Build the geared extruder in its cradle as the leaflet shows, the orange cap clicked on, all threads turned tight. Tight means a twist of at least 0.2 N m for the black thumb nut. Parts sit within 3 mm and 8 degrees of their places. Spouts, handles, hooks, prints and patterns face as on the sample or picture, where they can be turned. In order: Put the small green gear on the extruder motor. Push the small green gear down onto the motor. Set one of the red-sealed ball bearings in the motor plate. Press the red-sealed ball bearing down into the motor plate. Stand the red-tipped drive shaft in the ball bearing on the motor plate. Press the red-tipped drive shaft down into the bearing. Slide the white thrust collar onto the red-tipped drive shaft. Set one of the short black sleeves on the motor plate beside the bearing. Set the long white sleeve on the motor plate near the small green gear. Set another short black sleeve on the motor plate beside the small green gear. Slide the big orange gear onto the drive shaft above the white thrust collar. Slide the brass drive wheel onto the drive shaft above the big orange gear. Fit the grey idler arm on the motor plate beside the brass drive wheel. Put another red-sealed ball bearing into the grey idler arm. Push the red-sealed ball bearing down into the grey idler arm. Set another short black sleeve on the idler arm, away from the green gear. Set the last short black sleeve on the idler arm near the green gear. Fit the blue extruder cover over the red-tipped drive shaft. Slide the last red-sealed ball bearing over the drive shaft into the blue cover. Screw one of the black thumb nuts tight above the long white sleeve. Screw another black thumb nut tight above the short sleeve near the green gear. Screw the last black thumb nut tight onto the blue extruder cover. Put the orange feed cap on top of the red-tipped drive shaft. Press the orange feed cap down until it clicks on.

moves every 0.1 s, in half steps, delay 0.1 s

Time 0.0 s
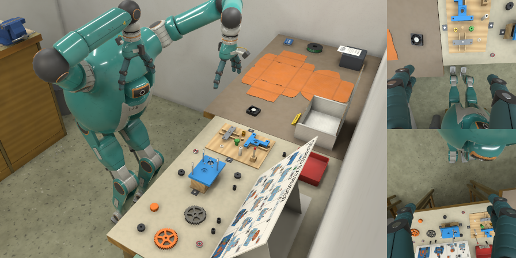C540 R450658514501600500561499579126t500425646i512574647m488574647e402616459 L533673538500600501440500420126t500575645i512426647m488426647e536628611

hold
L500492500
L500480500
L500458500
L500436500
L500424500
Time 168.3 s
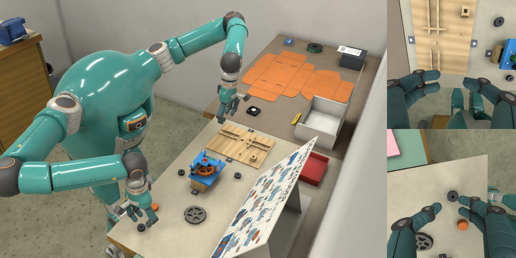C540 R461721407501600500422501562027t500475644i512519645m488519645e389653389 L532699507500600500448500414036t500527629i512475631m488474630e541637581

Rt500499501m500504501
Rt500497502i500505502
R498504499
R495512496502502501500
R494520495e500500500
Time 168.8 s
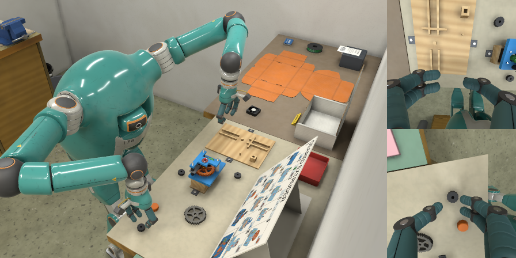C540 R461721407500600500422501562031t500475645i512523647m488523646e388653389 L532699507500600500448500414036t500527629i512475631m488474630e541637581

R496528495500502500500
R498528496
R498522499
R500512500
hold
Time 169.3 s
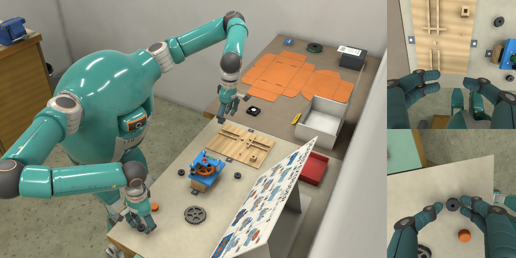C540 R460727406500600500423500563031t500476645i512523647m488523646e388655389 L532700507500600501448500414036t500527629i512475631m488474630e541637581

hold
hold
Rt500505500i500494500m500496500
hold
Rt500505500i500494500m500496500
Rt500505500i500494499m500496500
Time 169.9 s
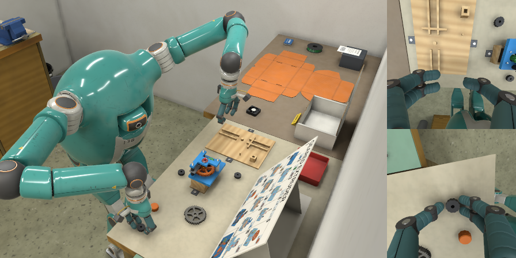C540 R460728406500600500423500563023t500480645i512519647m488520646e388655389 L532699507500600500448500414036t500527629i512475631m488474630e541637581

Rt500505500i500494499m500496500
Rt500499500i500499500m500496500
Rt500502499i500499499m500499500
Rt500506498i500496499m500498499
Rt500510497i500494498m500496499
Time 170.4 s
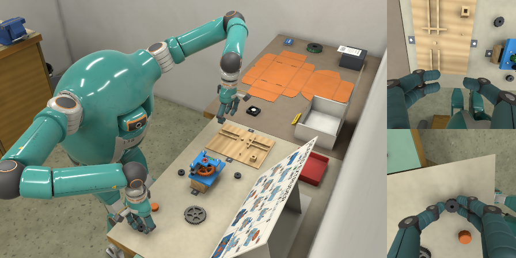C540 R460728406500600500423500563019t500481646i512517647m488517647e388655389 L532699507500600500448500414036t500527629i512475631m488474630e541637581

Rt500507498i500495499m500496499
Ri500494498
Rm500495498
hold
hold
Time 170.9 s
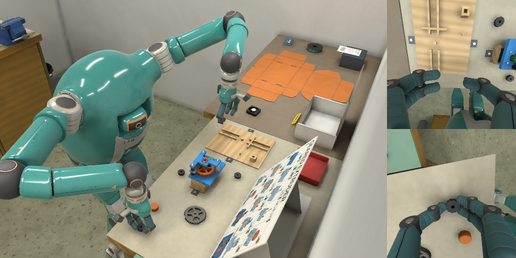C540 R460728406500600500423500563017t500483645i512516647m488518647e388655389 L532699507500600500448500414036t500527629i512475631m488474630e541637581

R500490500
R503480502
R516470512500494500500
R531464526500488500500
R550460540500480500500
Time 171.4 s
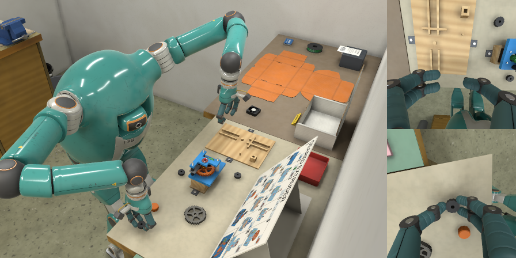C540 R462723408500600500421500561017t500483645i512516647m488517646e392654389 L532699507500600501448500414036t500527629i512475631m488474630e541637581

R564460551500474500500
R575460560500472500500e597492509
R580460564500470500500e597486514
R579460565500470500500
R580458566500470500500
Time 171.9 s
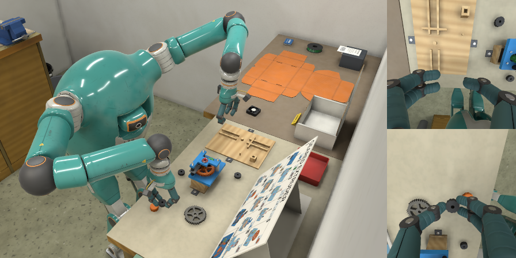C540 R481712423500600500408500539017t500483645i512516647m488517646e416651392 L532700507500600501448500414036t500527629i512475631m488474630e541637581

R579460565500470500500
R581458565500468500500
R581460565501468498500e588480550
R581460565501470498500
R580460564498470499500
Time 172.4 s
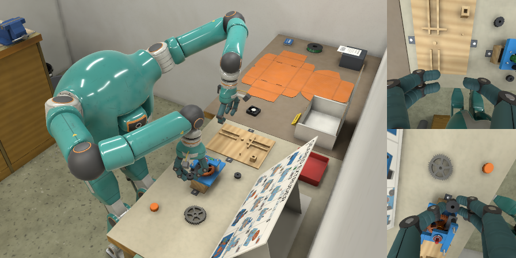C540 R503701441500600500401500511017t500483645i512516647m488517646e441648404 L532700507500600501448500414036t500527629i512475631m488474630e541637581

R579462565498470499500
R571476559501472498500
R559494548501478498500
R538510529500486500500t500507497e534500538
R517518513500492500500
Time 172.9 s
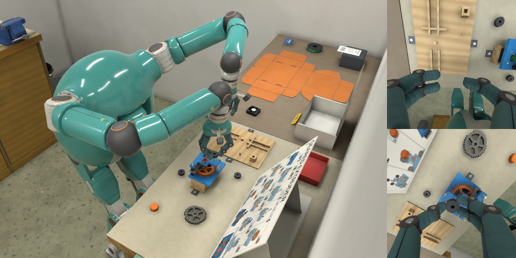C540 R521695456499600500401499487017t500483645i512516647m488517646e458647420 L532699507500600501448500414036t500527629i512475631m488474630e541637581

R505514504i500494498
R500508500500500497500t500506498m500495498
hold
hold
R500504497t500508497i500493497m500494498
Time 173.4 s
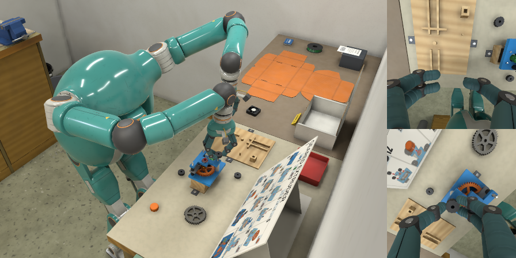C540 R522697457500600500401500485017t500483645i512516647m488517646e458647420 L532699507500600501448500414036t500527629i512475631m488474630e541637581

R500508497500502500500
R501510498t500509497i500492498m500493498
R500508500i500493498
R500508500
R500510500
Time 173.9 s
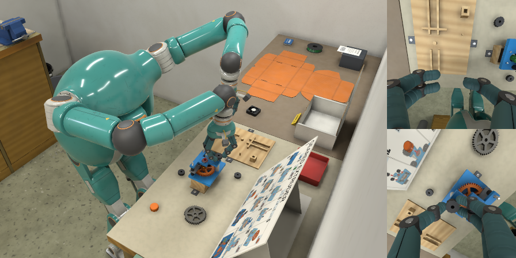C540 R522699457500600500401500486017t500483645i512516647m488517646e458649419 L532699507500600501448500414036t500527629i512475631m488474630e541637581

R500510500
R500508500
R500504500
hold
hold
hold
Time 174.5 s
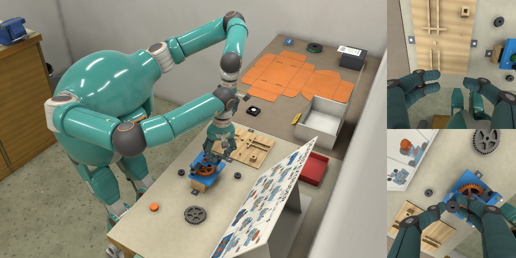C540 R522701457500600500401500486017t500483645i512516647m488517646e458649419 L532699507500600500448500414036t500527629i512475631m488474630e541637581

R500502500500522500500t500513495i500489496m500490497
R500502500500550500500t500516494i500487495m500488496
R500500500500576500500t500516493i500487495m500487495
R498500499500594500500e497488500
R498502499500602500500t500514494i500489496m500489496
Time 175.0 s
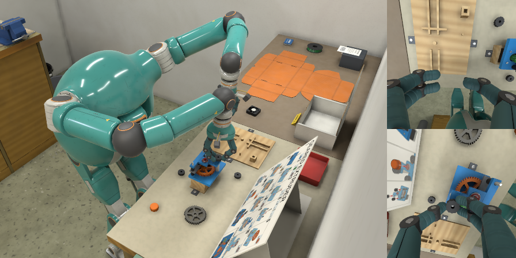C540 R522701457500600500407500537016t500483645i512515646m488517646e458648419 L532699507500600501448500414036t500527629i512475631m488474630e541637581

R498502499500602500500t500511496i500491497m500491497
R500502500500602500500e497490500
R500502500500604500500t500513495i500490497m500490497
R498500499500604500500t500515494i500488496m500489496e496482502
R498502499500604500500t500516493i500487495m500487495
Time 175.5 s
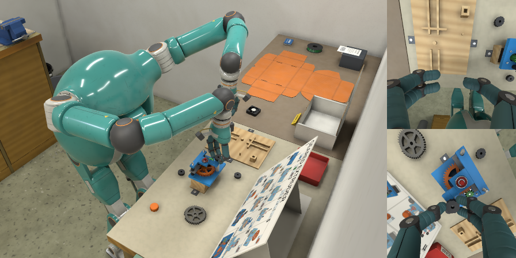C540 R522701456501600500477500597016t500483645i512515646m488517646e457645419 L532699507500600500448500414036t500527629i512475631m488474630e541637581

R500502500499604502500t500514494i500489496m500489496
R500502500499604502500t500511496i500491497m500491497e499488504
R500502500500604500500t500513495i500490496m500490497
R498502499500604500500t500515494i500488496m500489496
R498500499500604500500t500516493i500487495m500487495e498486503
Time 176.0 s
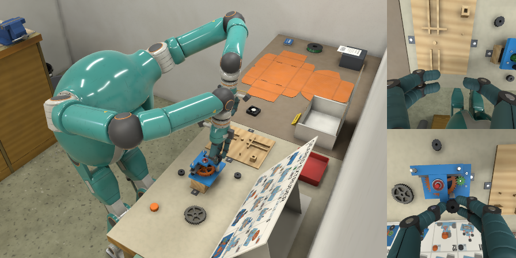C540 R521701457500600500567500574016t500483645i512515646m488517646e456642420 L532699507500600500448500414036t500527629i512475631m488474630e541637581

R498502499500604500500
R498502499500604500500e496480505
R498502499499602502500
R500502500499604502500
R500502500500604500500e498482509 Le500502500
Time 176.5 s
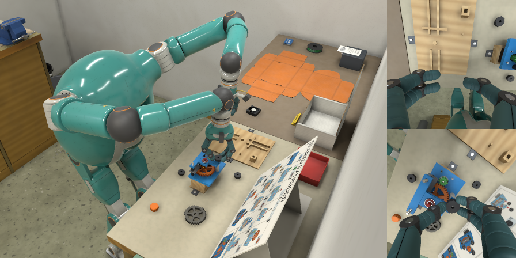C540 R521701457500600500599500487016t500483645i512515646m488517646e456638421 L532700507500600500448500414036t500527629i512475631m488474630e541637581

R498502499500602500500
R498502499499604502500
R498502499499604502500e499480512
R498502499500604500500
R498502499500604500500
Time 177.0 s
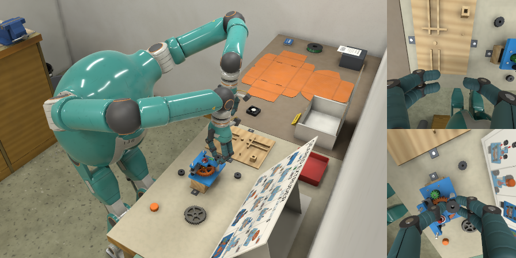C540 R522701457501600500546499411016t500483645i512515646m488517646e455633424 L532699507500600500448500414036t500527629i512475631m488474630e541637581

R498502499499604502500e500482513
R498502499500604503500
R498502499499600502500e498478516
R498502499499584502500
R498502499500564500500
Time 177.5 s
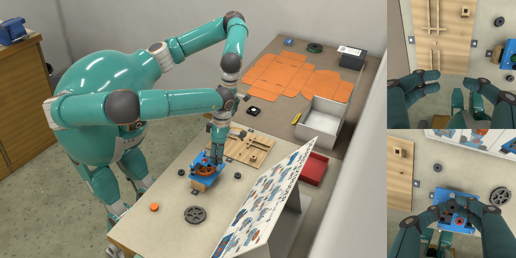C540 R522701457500600500459500409016t500483645i512515646m488516646e455628428 L532700507500600501448500414036t500527629i512475631m488474630e541637581

R497502500500536500500
hold
R497502500
hold
Rt500513495i500491497m500491497
Rt500504499i500497499m500497499
R500502500t500499500i500501500m500501500
Rt500498500i500502500m500502500
Rt500497500i500503500m500503500
Rt500496500i500504500m500504500
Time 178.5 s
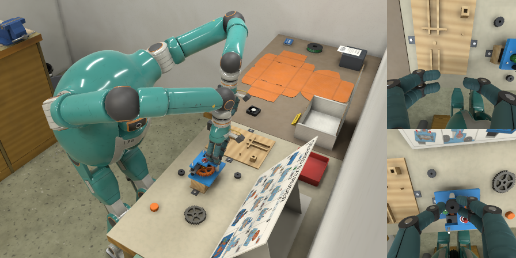C540 R522701457500600500445500416020t500480645i512517646m488518646e455627428 L532699507500600500448500414036t500527629i512475631m488474630e541637581

Ri500504500
Ri500504500m500502500
Rt500499500i500503500
Rt500499500m500501501
R500500500500496500500
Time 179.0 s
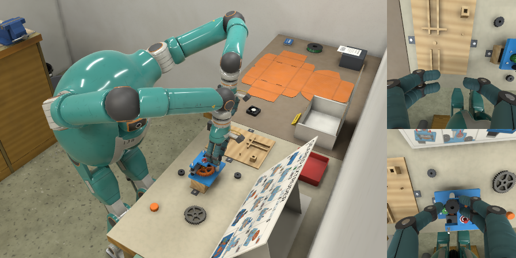C540 R522701457500600500445500416028t500477646i512522646m488522646e455627428 L532699507500600500448500414036t500527629i512475631m488474630e541637581

R500500500500476500500i500501500
R499500502500452500500e499506494
R497500500500426500500
R498500499500406500500
R498500499502398501500e501518488
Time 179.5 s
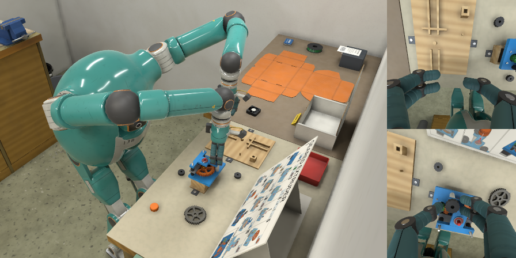C540 R522701457500600499495499400029t500476646i512523646m488523647e455630426 L532699507500600500448500414036t500527629i512475631m488474630e541637581

R498500499502396501500
R500500500501394498500
R498500499501394498500e501516488
R498500499500396500500
R498498499500394500500
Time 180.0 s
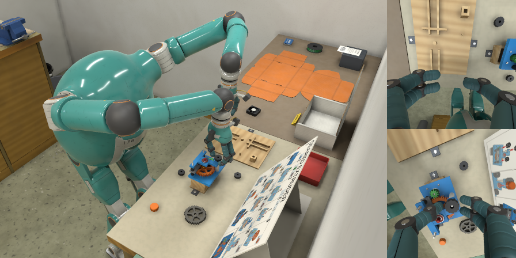C540 R521701457501600500580499440029t500476646i512523646m488523647e455635423 L532699507500600500448500414036t500527629i512475631m488474630e541636581

R498504499502394501500e503522490
R501500498500396500500
R501500498501394498500
R500500500500394500500e504516495
R501500498500396500500
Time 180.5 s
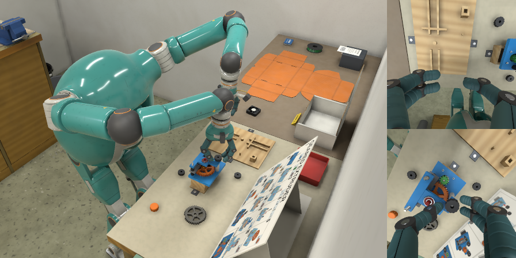C540 R521701457500600500595500533029t500476646i512523646m488523647e456640420 L532700507500600500448500414036t500527629i512475631m488474630e541637581

R501498498500394500500e504512498
R501498498501394498500
R501500498500394500500e502514497
R500502500500396500500
R502500501500396500500e503510500
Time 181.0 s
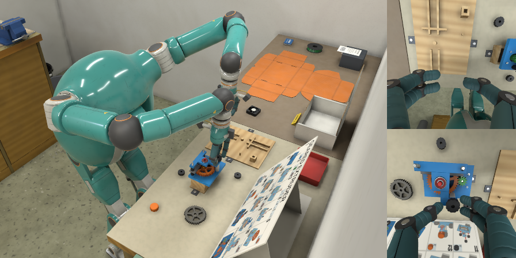C540 R522701456500600500525500597029t500476646i512523646m488523647e456644419 L532700507500600501448500414036t500527629i512475631m488474630e541637581

R502500501500396500500
R502500501500394500500
R502502501500394500500e503510500
R502500501500394500500
R502498501500394500500
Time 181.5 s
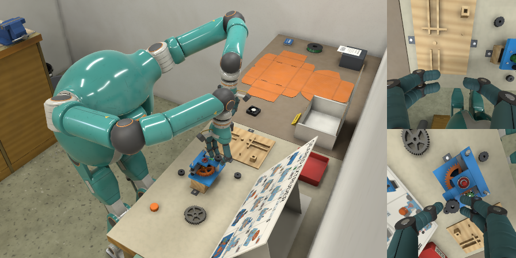C540 R522701457500600500434500575029t500476646i512523646m488523647e457647419 L532700507500600501448500414036t500527629i512475631m488474630e541637581

R502500501500394500500e503510500
R502500501501394498500
R500500500500398500500
R500500500500414500500e500504500
R499500502500436500500
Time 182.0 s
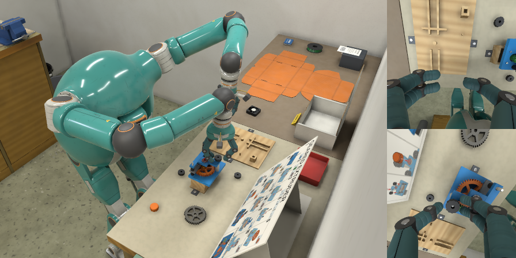C540 R522701457500600500400500493029t500476646i512523646m488523647e458650419 L532699507500600500448500414036t500527629i512475631m488474630e541637581

R499500502500464500500
hold
hold
hold
R500500500500510500500t500509500i500492500m500491500
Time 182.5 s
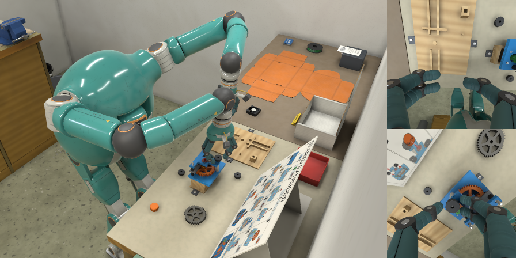C540 R522701457500600500403500477029t500476646i512523646m488523647e458650419 L532700507500600501448500414036t500527629i512475631m488474630e541637581

R500500500500516500500t500512500i500489500m500488500
R500500500501512498500t500506500i500495500m500495500
R500500500500510500500t500504498i500497499m500496498
R501500498500524500500t500511494i500493496m500491495
R501500498500548500500t500517492i500489495m500486494
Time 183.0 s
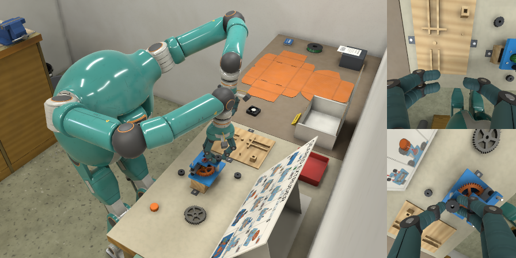C540 R522701457500600500400500492017t500483645i512517646m488517647e458650419 L532699507500600501448500414036t500527629i512475631m488474630e541637581

R501500498500574500500t500516493m500487495e497490500
R498498499500592500500t500516493i500488496m500486495
R498498499500602500500
R501500498500602500500e500488503
R501500498500602500500
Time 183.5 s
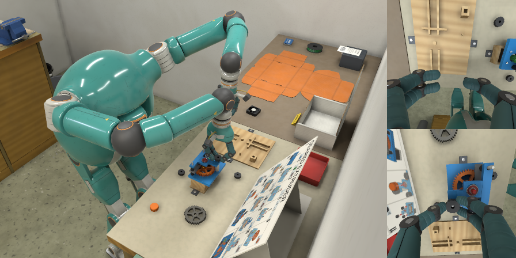C540 R522702457501600500427500568016t500484645i512516646m488516646e457648419 L532700507500600501448500414036t500527629i512475631m488474630e541637581

R498498499500604500500
R498498499500602500500e498482503
R500500500500604500500
R499500502500602500500
R497498500502604501500
